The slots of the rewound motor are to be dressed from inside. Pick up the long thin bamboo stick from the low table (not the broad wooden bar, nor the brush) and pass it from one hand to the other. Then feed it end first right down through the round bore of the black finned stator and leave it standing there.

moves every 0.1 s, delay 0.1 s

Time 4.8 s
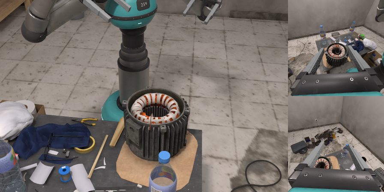C537 R481595474574541446441502420080e401628514 L548629541448541425415487551080e574658627

hold
R500506499502501502500
R499515497506503504500
R498530493512506507500
R497546489517509511500
R496555488519511513500
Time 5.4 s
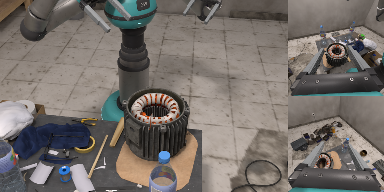C537 R480611470562561450432509428080e400625515 L548629541448541425415486551080e574658627

R493559487519513514500
R489560488518515513500
R486561490517516512492
R482561493515516511500
R480561496513516510488e498496502
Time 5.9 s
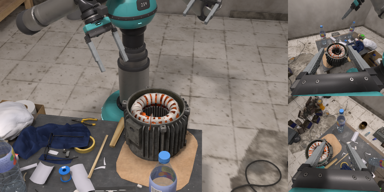C537 R474642465534585459414512451072e398620515 L548629541448541425415486551080e574658627

R478561500512517509500
R477560503510517509485
R477559507508516507500
R478559511506515506486
R480559514505515505500e498514509
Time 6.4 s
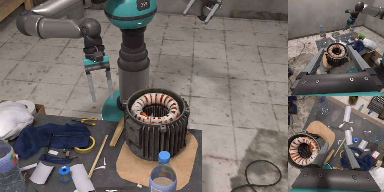C537 R461679468508595470401504485037e397625518 L548629541448541425415486551080e574658627

R483559516504515504492
R486559519503515503500
R489558521502514502500
R493558521501513501500
R496559521500513501500
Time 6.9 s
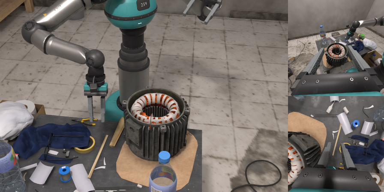C537 R455708477497596473400500509032e398638525 L548629541448541425415486551080e574658627

R499556519499510500500
R501550516499506500500
R501540512
R502528505
R501515501500500499500
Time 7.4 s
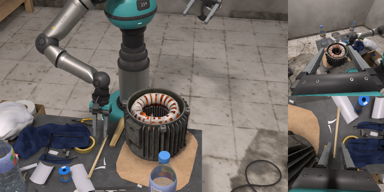C537 R455733485494596473402499520032e404653534 L548629541448541425415486551080e574658627

R500505500
hold
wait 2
R500500499
R499503494
R498509489
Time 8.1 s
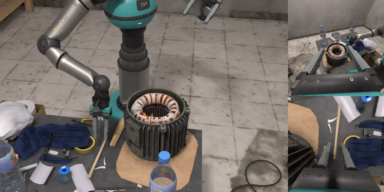C537 R455735484495596473402500520032e405654534 L548629541448541425415486551080e574658627

R496519485
R496526484500501500500
R498526489
R499521494
R499513497
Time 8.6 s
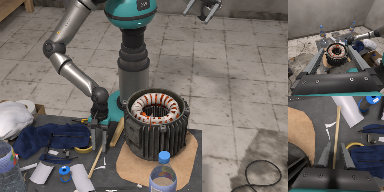C537 R453746477494596474402500521032e411659533 L548629541448541425415486551080e574658627

R499506499
R500502500
hold
R500500500
R500500500500500500469
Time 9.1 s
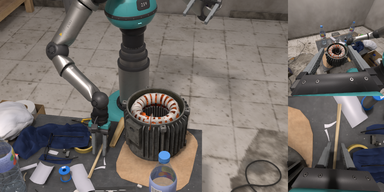C537 R453749477494596473402500521032e412660533 L548629541448541425415486551080e574658627

hold
hold
hold
hold
hold
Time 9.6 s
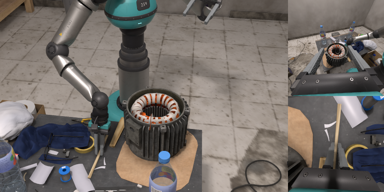C537 R453749477494596473402500521010e412660534 L548629541448541425415486551080e574658627

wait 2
R500490499 L499500497502500500500
R500477497500499500500 L498500493504500501500
R501462492501498499500 L498499488506501502500
R503450486501495498500 L496499483509501503500
R510446483502486494500 L494498477512500503500
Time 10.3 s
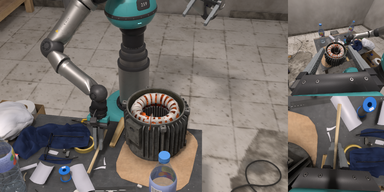C537 R454730472499596474401503514010e406652529 L546628535446548431416477550080e580653621

R516448483504477490500 L492498473514500503495
R522450485503474487500 L490498471516499502500
R527451489501473485500 L487497470516498501485
R531452494498473484500 L485497471516496500500
R534452497496474484500 L483497473517495499480
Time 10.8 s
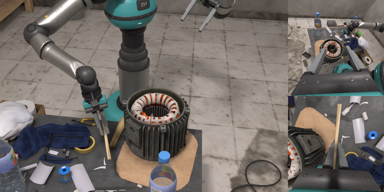C537 R466705467530594482408524470010e398632520 L540627520446564445416463539061e586640596

R536453502494475483500 L481497474517494499500e492476450
R537455506493476482500e496497503 L480497475516493498490e489476454
R538458511490477481500 L480498476515492496500e492467462
R539461515488478480500 L483498477513491495500e492466469
R538465520486479479500 L487498480511491496500e489473473
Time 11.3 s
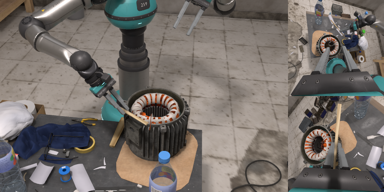C537 R487681472565575490442541429010e396631522 L530626506457581460410459514042e582624572

R536469523484480478500 L490499484509492496500e490477479
R533474526482482478500 L493499488506494497500e494480487
R531477527481484478500 L495499492504496498500e496485492
R528480527480487478500 L498500495502497499500e497491495
R524483527480488479500 L499500497
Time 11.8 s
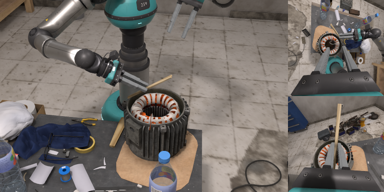C537 R505667486592539495484526405010e400649534 L527626500465587466407462500042e578615565

R520486525481490481500 L499499499500500500500
R516489521483493483500
R511492515487495487500 L500500500500500500500
R507494509492497491500
R503497504496498496500
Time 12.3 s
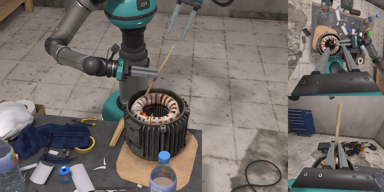C537 R512661496599511500500501400010e409662547 L526625500465587466407462500042e578614565

hold
R500500500500500500500
hold
L500501500
L497507497
L494515494500500500483
L491523490
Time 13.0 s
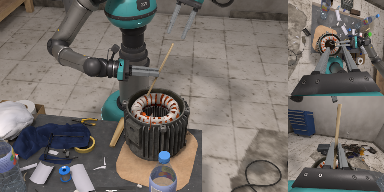C537 R513661496599511501501500400010e410662547 L525629499465587466407462500041e577616564

L489528488500500500483
L491523490
L494515494
L497507498
hold
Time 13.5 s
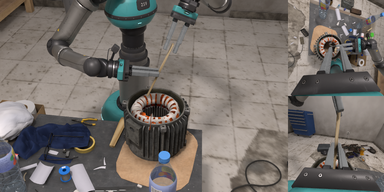C537 R513661496599511501501500400010e410662547 L521639494465587466407463500024e575621563

L500500500
L501500500500500500476
hold
L500500500
hold
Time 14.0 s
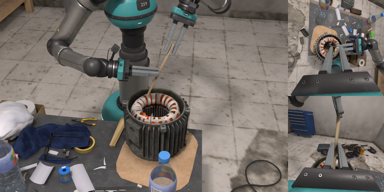C537 R513661496599511501501500400010e410662547 L521639494465587466407463500010e575621563

hold
hold
hold
hold
R500501500500500500520
hold
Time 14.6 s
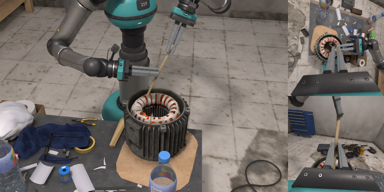C537 R512661496599510501500500400010e410662547 L521639494466587466407463499005e575621563

hold
hold
hold
hold
R495499500500500500508 L501499500500501498500
R486498500 L501496501499502493500
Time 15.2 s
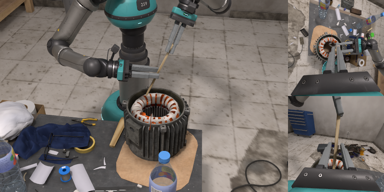C537 R512661496599510501500500400030e409662548 L521639494465587466407463500005e575621563

R472497500500500500540 L501504502499504488500
R457495499500500500539 L502522502499506485500
R454494498500500500533 L502539502500505487500
R461495498 L500550502500503492500
R473497499 L500555500
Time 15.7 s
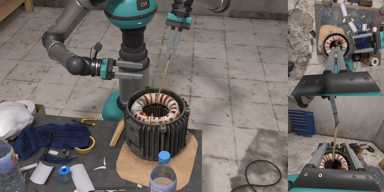C537 R493658495599511500500500400069e402657556 L522650495482593467402484508005e573623562

R486499499 L500556500
L500556500
L500555500
R500499500 L499552500
L500546500
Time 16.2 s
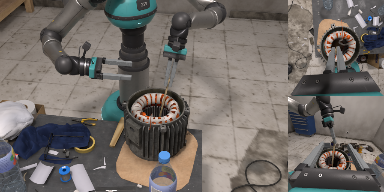C537 R488658495599511500500500400080e401656557 L522681495483593467401485508005e571638569

L500535501
L500522501
L500512500
hold
hold
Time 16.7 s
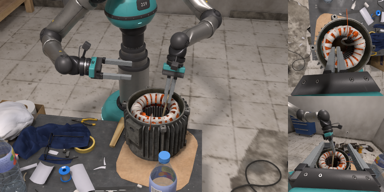C537 R488658495599511500500500400080e401656557 L522696495483593467401485508005e570643571

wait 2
L500500500
L500502500
L500504500
L500506500
L500506500
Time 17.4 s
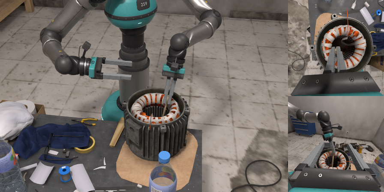C537 R488658495599511500500500400080e401656557 L522697495483593467401485508005e570644571

L500505500
L500505500
L500500500
hold
hold
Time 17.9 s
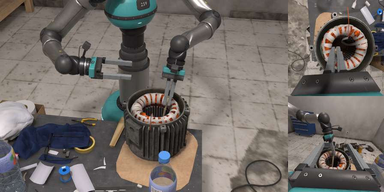C537 R488658495599511500500500400080e401656557 L522698495483593467401485508005e569644571

hold
hold
hold
L500500500500500500529
hold
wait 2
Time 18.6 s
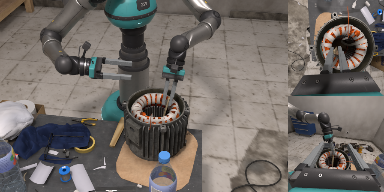C537 R488658495599511500500500400080e401656557 L522698495483593467401485508027e569644571

hold
hold
L500497500500500500508
L502489501
L504478502500500500519
